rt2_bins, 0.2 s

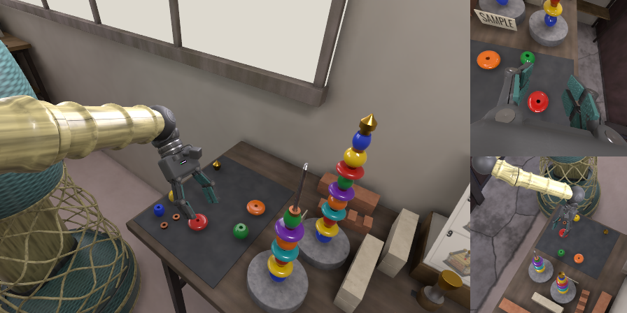R 681 61 104, 59 -29 -75, -44 -90 0, 66. Camera 895 -329 605, -24 75 -61, 94 33 3

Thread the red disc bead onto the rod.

0 115 138 113 128 128 128 106
